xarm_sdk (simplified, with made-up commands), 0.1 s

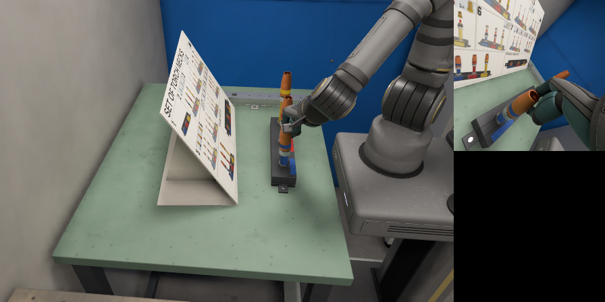R 311 9 125, 3 -9 -100, 34 -94 9, 0, tips 8 43 97, 16 48 103, 7 48 102. Base. Camera 399 670 627, 7 -76 -64, -100 -9 0
arm.set_servo_cartesian([310.7, 9.4, 124.6, 174.8, 0.3, 19.8])
arm.set_gripper_position(0)
arm.move_thumb(8.3, 42.9, 96.6)
arm.move_index(15.8, 47.7, 102.9)
arm.move_middle(6.8, 47.8, 102.2)
base.move(0.0, 0.0, 0.0)

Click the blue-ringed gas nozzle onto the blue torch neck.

arm.set_servo_cartesian([313.7, 12.8, 127.8, 174.9, 0.2, 20.1])
arm.set_gripper_position(6)
arm.move_thumb(16.5, 62.2, 85.4)
arm.move_index(17.0, 31.3, 96.2)
arm.move_middle(3.8, 33.1, 95.5)
base.move(0.2, 0.2, 0.0)
